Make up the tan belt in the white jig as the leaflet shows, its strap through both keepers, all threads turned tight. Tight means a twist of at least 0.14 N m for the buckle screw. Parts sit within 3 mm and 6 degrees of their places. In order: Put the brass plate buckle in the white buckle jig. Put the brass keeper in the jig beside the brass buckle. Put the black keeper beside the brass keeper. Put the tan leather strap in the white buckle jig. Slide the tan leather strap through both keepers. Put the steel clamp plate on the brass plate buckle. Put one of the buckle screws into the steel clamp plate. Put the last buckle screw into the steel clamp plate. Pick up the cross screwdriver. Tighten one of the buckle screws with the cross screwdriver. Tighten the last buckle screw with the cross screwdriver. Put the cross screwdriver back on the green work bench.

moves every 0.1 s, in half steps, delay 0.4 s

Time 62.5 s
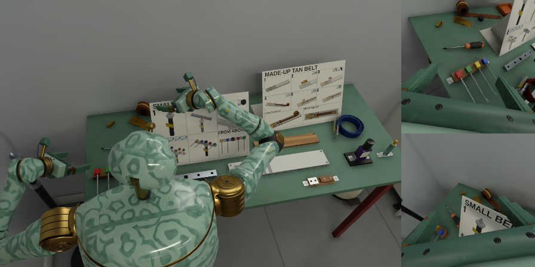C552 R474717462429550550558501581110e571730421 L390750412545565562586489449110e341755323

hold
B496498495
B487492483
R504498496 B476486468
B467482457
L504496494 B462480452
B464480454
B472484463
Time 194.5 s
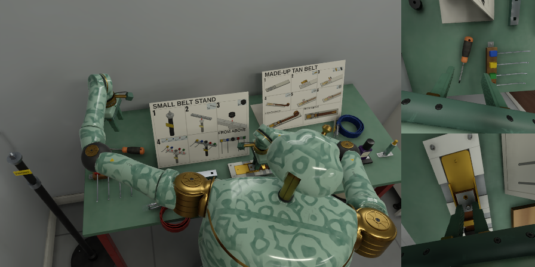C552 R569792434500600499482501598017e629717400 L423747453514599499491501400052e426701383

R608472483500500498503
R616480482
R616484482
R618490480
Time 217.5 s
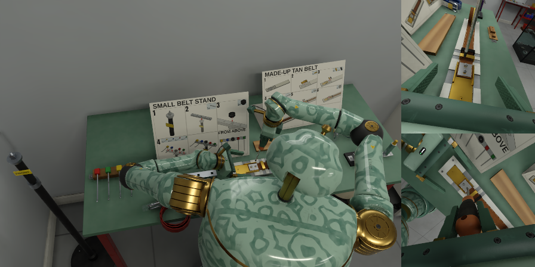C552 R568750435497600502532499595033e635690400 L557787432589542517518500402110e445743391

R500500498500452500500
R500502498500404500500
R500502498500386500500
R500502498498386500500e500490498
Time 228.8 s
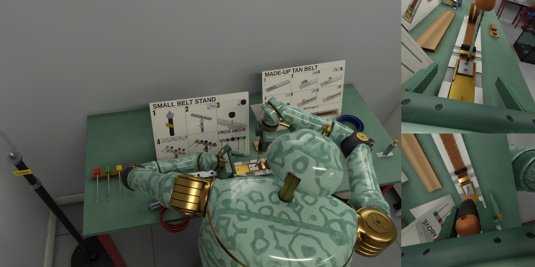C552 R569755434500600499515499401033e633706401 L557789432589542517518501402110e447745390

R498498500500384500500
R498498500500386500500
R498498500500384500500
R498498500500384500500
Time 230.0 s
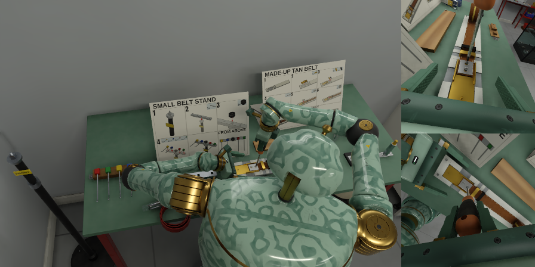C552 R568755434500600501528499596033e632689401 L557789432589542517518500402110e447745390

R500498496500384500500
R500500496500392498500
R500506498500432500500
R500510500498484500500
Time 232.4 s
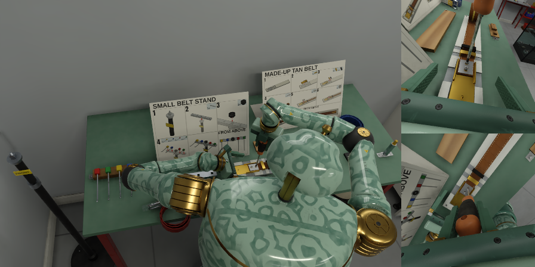C552 R569756434500600500579500439033e633700401 L557789432589542517518500402110e447745390

R498502496500620502500
R498502496500612502500
R498502498498568502500
R498502500498526502500
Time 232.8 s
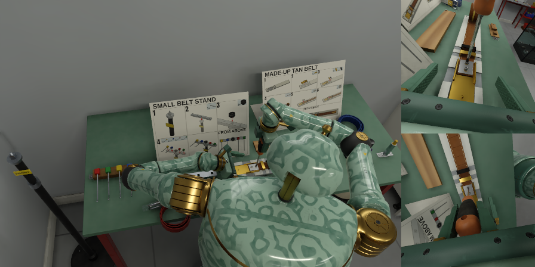C552 R569756434500600500493500400033e633708401 L557789432589542517518501402110e447745390

hold
hold
R500494498500492502500
R500490498500476502500
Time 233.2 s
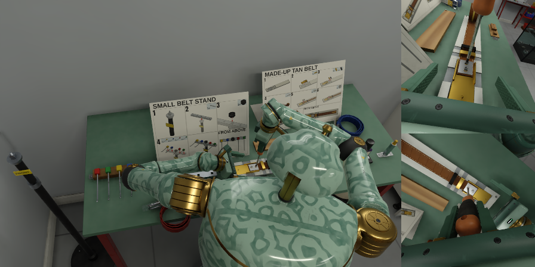C552 R569756434500600499443500418033e632712401 L557789432589542517518501402110e447745390

R500490500500440500500
R500494500500404500500
R500496500500388500500
R502498500500384500500
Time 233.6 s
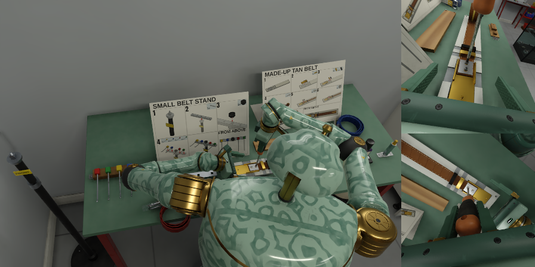C552 R569756434499600499449499414033e632711401 L557789432589542517518500402110e447745390

R502498502500386500500e502476502
R500498502500384500500
R500500500500384500500
R500498500500386500500
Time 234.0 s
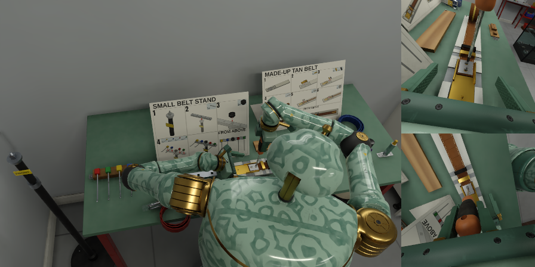C552 R569755434500600499514499401033e633706401 L557789432589542517518501402110e447745390

R500498500500384500500
R498498500500384500500
R498498500500384500500
R498498500500384500500
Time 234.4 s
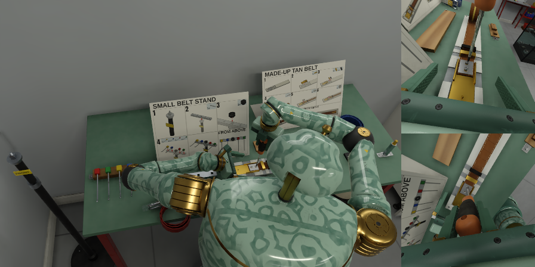C552 R569755434501600499585499447033e633700402 L557789432589542517518501402110e447745390

R498498498500384500500e500484498
R498498498500386500500
R500498498498384500500
R498500498498386500500
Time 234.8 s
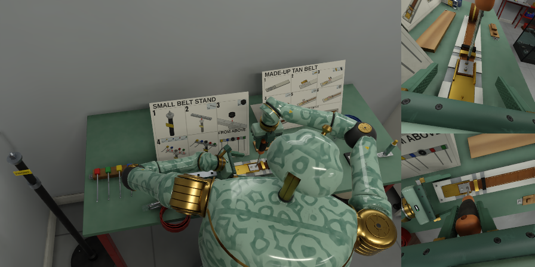C552 R569755435501600500591499541033e632693402 L557789432589542517518500402110e447745390

R498498498500384500500
R500498498500384502500
R502498498500386500500
R500498496498386500500e500490498
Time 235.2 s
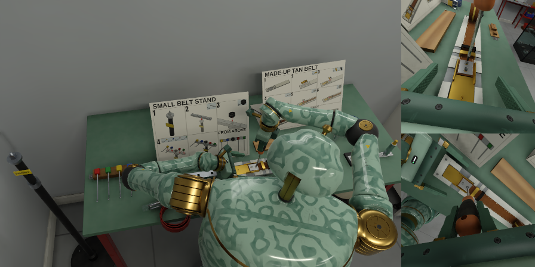C552 R569755434501600501528499596033e631689401 L557789432589542517518500402110e447745390

R500498496498384500500
R500500498500392500500
R500506498500432500500
R500510498500484500500
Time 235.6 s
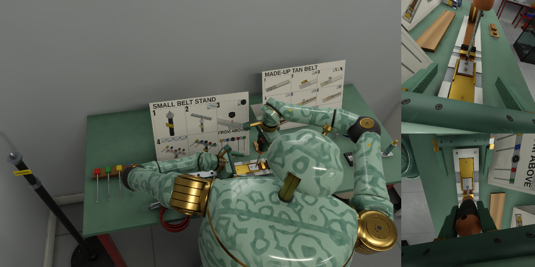C552 R569755434500600501454499589033e631687401 L557789432589542517518500402110e447745390

R500508500500546500500
R500502502500592500500
R500502502500614500500
R500502502500620500500e504522502
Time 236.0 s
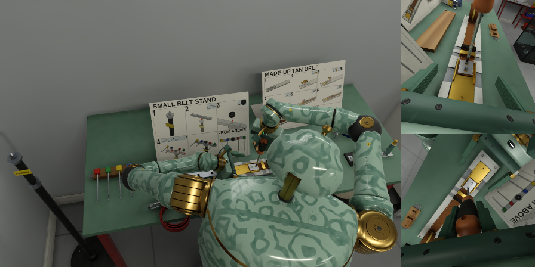C552 R568756434499600500412499547033e631686401 L557789432589542517518501402110e447745390

R502502502502618498500
R502502500502620500500
R504502500502620500500
R504502502500620500500
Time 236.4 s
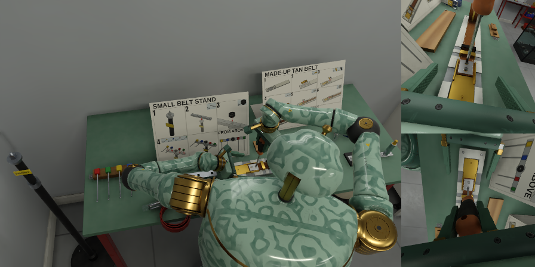C552 R568756434500600500469500595033e631688401 L557789432589542517518501402110e447745390

R502502502500620498500
R502502500500620498500
R502502498500620498500e500526502
R504502498500622500500
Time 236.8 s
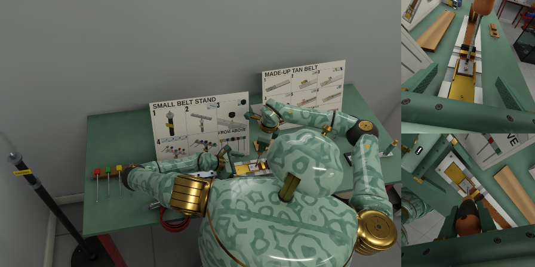C552 R568756434500600501543499590033e632691401 L557789432589542517518501402110e447745390

R504502498500620500500
R504502498498620500500
R502502498498620500500
R502502496498620500500
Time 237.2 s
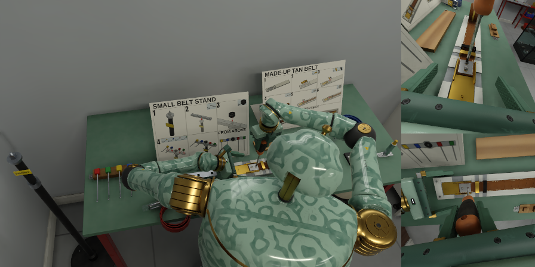C552 R569756435501600500597499524033e632695402 L557789432589542517518500402110e447745390

R500502496500618500500
R500502496500618500500e498536498
R500502496498620500500
R500502498498622502500
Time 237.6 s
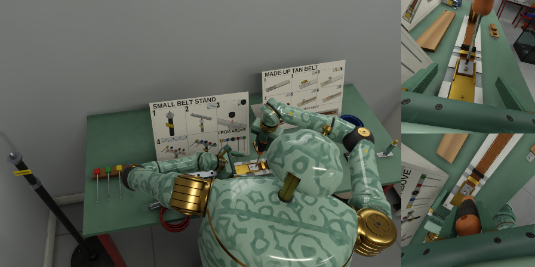C552 R569756434500600500572500431033e633701401 L557789432589542517518500402110e447745390

R498502498500618502500
R498502496500610502500
R498502498500570502500
hold
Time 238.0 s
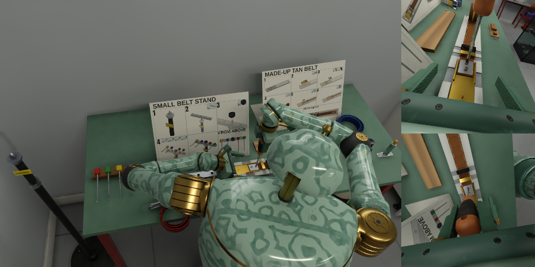C552 R569757434501600500504500400033e633706401 L557789432589542517518501402110e447744390

hold
hold
R498494498500492502500
R500490498500478502500
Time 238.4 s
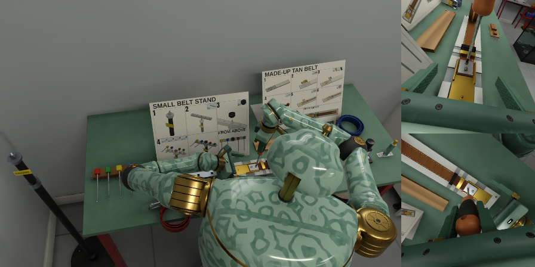C552 R569757434500600500443500418033e632711401 L557789432589542517518501402110e447745390

R500490498500442500500
R502494500500404500500
R500498502500388500500
R500498502500386500500
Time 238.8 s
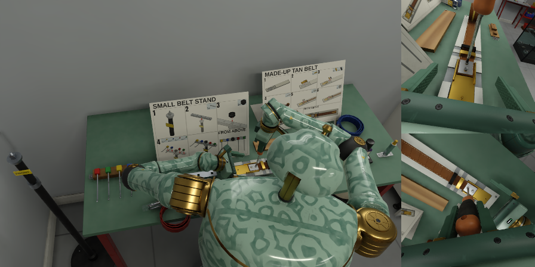C552 R569756434499600499450499414033e632711401 L557789432589542517518500402110e447745390

R500498500500384500500e500476502
R502498500500384500500
R502498500500384500500
R500498502500386500500
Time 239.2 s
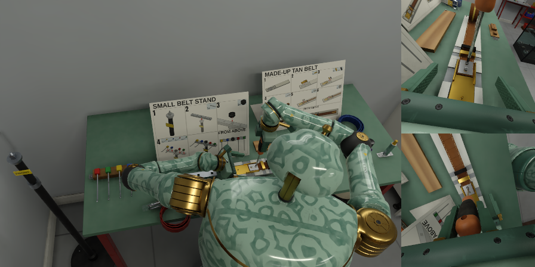C552 R569755434500600499514499401033e633706401 L557789432589542517518501402110e447745390

R498498500500384500500
R498498500500384500500
R498498500500386500500
R498500500500384500500e498486500
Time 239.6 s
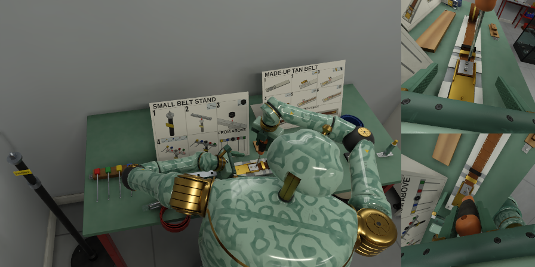C552 R569755434501600499590499456033e633699402 L557789432589542517518500402110e447745390

R498498498500384500500
R498498498500384500500
R498498498500384500500
R500500498498384500500
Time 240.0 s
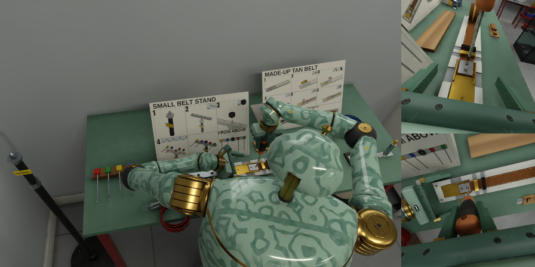C552 R569755435501600500596499530033e632694402 L557789432589542517518500402110e447745390

R500498498498382500500
R500498498500384500500
R500498498500384500500
R500498496498384500500
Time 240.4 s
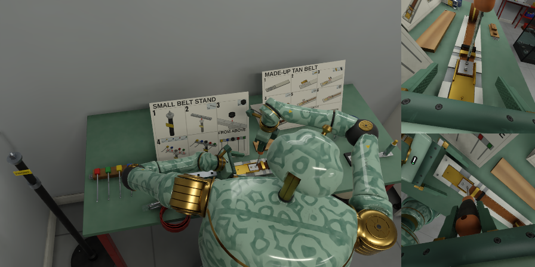C552 R569755434501600501539499592033e632691401 L557789432589542517518501402110e447745390

R500498496498384500500
R500500498500392500500e502494498
R502506498500434500500
R500510500500482500500
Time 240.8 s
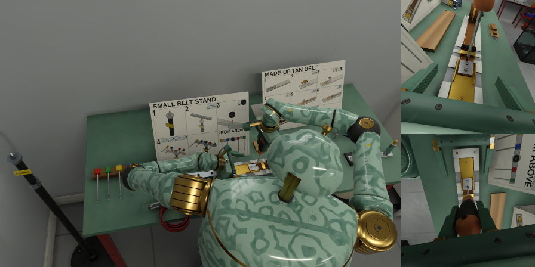C552 R569755434500600501445499584033e631686401 L557789432589542517518501402110e447745390

R500508500500544500500
R500504500500594500500
R500502502500614500500
R500502502500620500500
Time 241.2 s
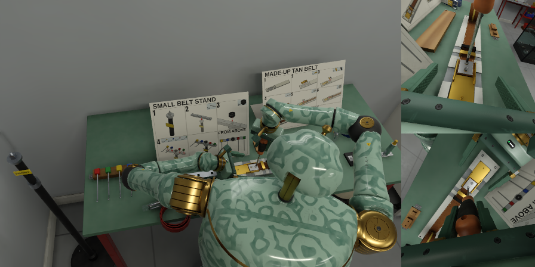C552 R569756434499600500411499546033e631686401 L557789432589542517518501402110e447745390

R502502502500620498500
R502502500502620498500e502522502
R502502500502620498500
R504502500500620500500
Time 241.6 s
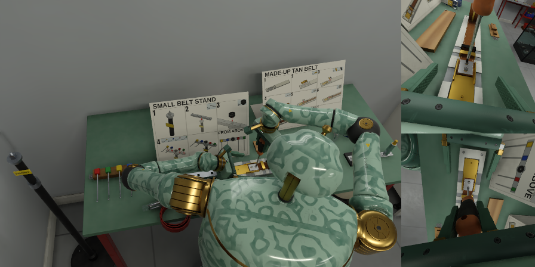C552 R568756434500600500469500595033e631688401 L557789432589542517518501402110e447745390

R504502500500620500500
R504502500500620498500
R502502498500618498500
R504502498500620498500
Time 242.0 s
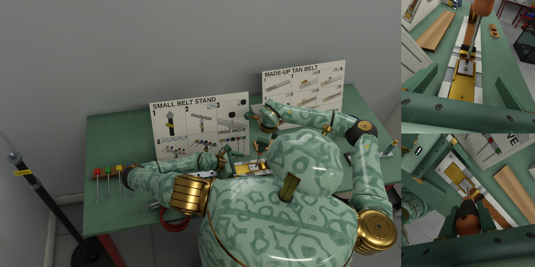C552 R568756434500600501544499590033e632691401 L557789432589542517518501402110e447744390

R504502498498618500500
R504502498498618500500e502532500
R502502496498620498500
R502502496498620500500
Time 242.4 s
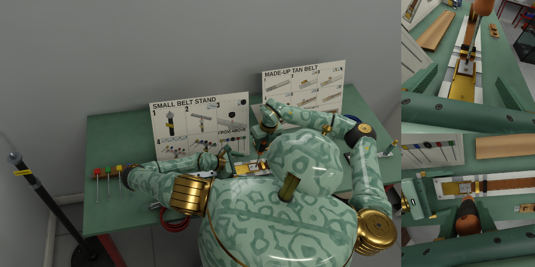C552 R569757434500600501597499523033e632695401 L557789432589542517518500402110e447745390

R502502496498618500500
R500502496498618500500
R500502496498620500500
R500502496498620500500
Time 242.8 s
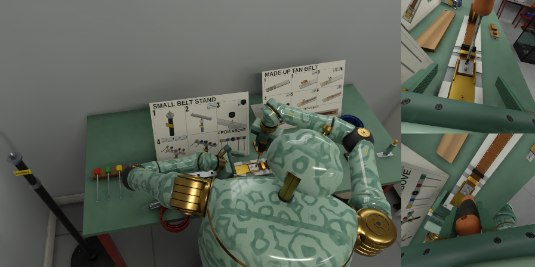C552 R569757434500600500579500439033e633701401 L557789432589542517518500402110e447745390

R500502496498618502500
R498502496500610502500e496538496
R498502496500570502500
R498502498498526502500
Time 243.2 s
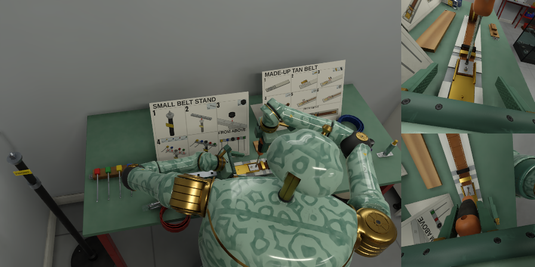C552 R569757434500600500503500400033e633706401 L557789432589542517518500402110e447745390

hold
hold
R498496498500492500500
R498490498500478500500
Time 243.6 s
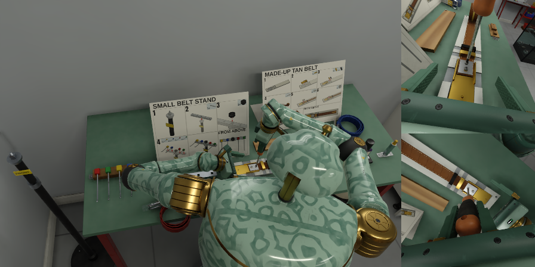C552 R569757434500600500444500417033e632712401 L557789432589542517518500402110e447745390

R500490498498444502500
R502494500500412500500
R502496502500398500500
R500498500500394500500
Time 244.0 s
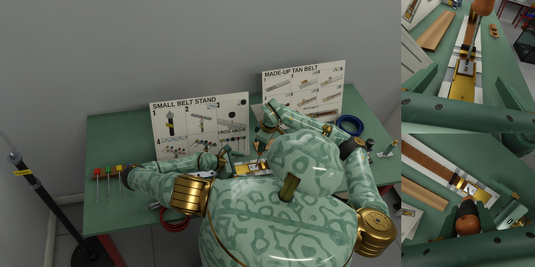C552 R569756434500600500446500416033e632712401 L557789432589542517518500402110e447745390

R500498500500392500500
R502498500500392500500
R500498502500394500500
R500498502500394500500e500482500
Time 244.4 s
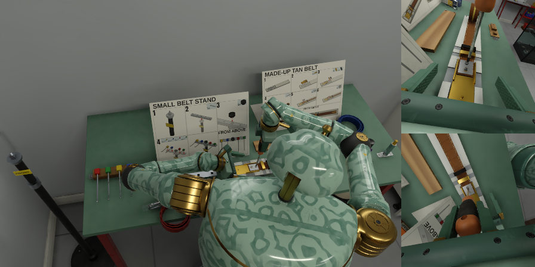C552 R569755434500600499508499400033e633707401 L557789432589542517518501402110e447745390

R500498500500394500500
R500498500500392500500
R498498500500392502500
R498498500500394502500
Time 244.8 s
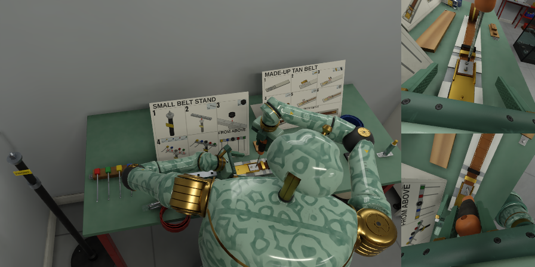C552 R569755434501600499584499445033e633700402 L557789432589542517518501402110e447745390

R498500498500394500500
R498498498500392500500
R498498498500394500500
R498498500500402500500
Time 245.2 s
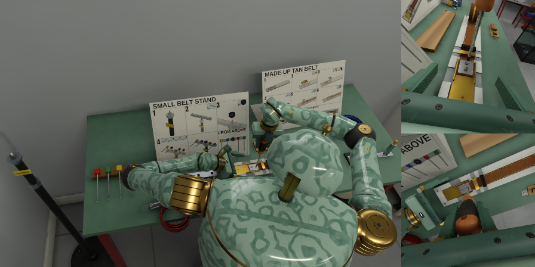C552 R569755434500600500598500522033e633695401 L557789432589542517518500402110e447745390

R500506500500438500500
R500510498500482500500
R502508498500524500500
R502504500500554498500e498514502
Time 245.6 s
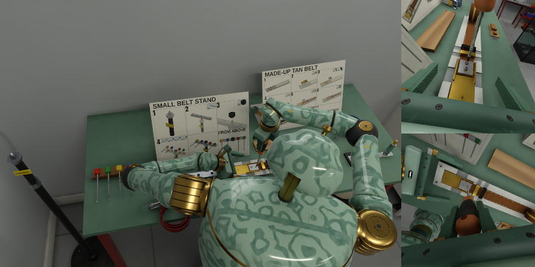C552 R569755434500600501554499584033e632691401 L557789432589542517518501402110e447745390

R502502500500566498500
R502502498500564498500
R502502498500542500500
hold
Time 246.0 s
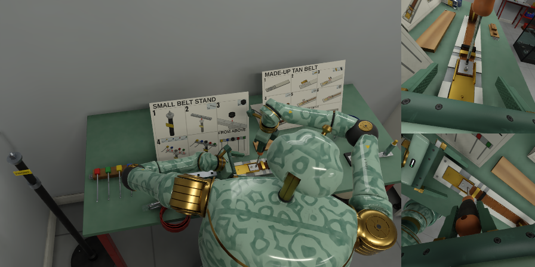C552 R568757434500600501557500582033e632691401 L557789432589542517518501402110e447745390

hold
hold
R500502500498518498500
R500502500500532498500
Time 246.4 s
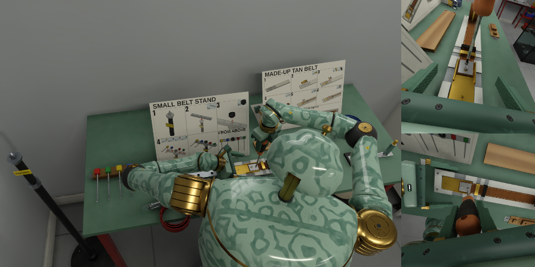C552 R569757434500600501582500557033e632694401 L557789432589542517518501402110e447745390

R502502500500538500500
R502502500500538500500
R502502500500538500500
R502502500500538498500
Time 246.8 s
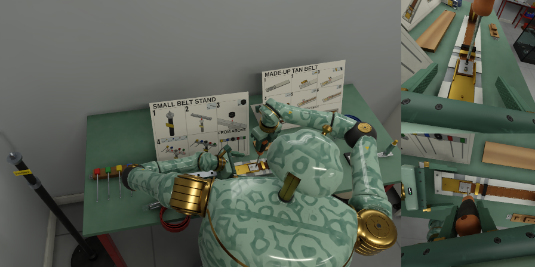C552 R568757435500600500588499547033e632694402 L557789432589542517518500402110e447745390

R502502498500540498500
R502502498500538498500
R502502498500530500500
R502502500500520500500
